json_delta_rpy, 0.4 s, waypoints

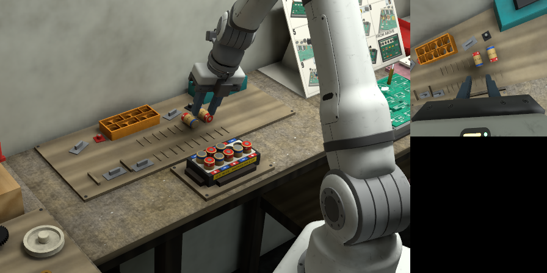R 521 -302 69, 29 2 -96, -55 -82 -18, 32. Camera -92 792 848, 40 -72 -56, -86 -51 5

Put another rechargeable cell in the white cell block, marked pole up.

{"arm": {"position": {"x": 25.1, "y": -11.4, "z": -10.3}, "rotation": {"roll": -13.1, "pitch": -1.6, "yaw": 12.1}}}
